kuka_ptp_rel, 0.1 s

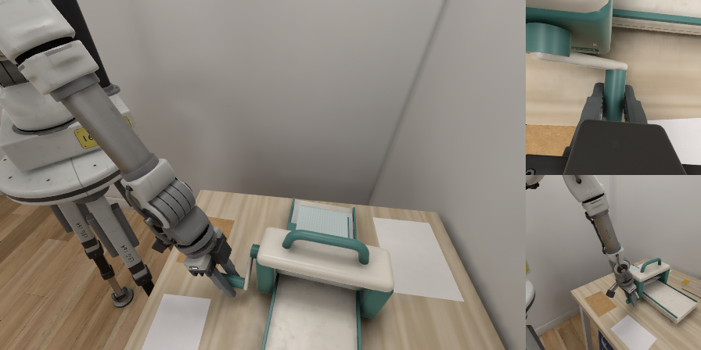R joints -7 58 12 102 -10 3 -19, 539 182 36, 26 22 -94, 64 -77 0, 22. Torso joints 350. Camera 782 88 550, -61 45 -65, 60 80 -1

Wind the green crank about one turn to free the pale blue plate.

PTP_REL {A1 0.91, A2 -1.75, A3 0.71, A4 0.37, A5 -0.06, A6 1.51, A7 -0.22}
GRIP(19.0)
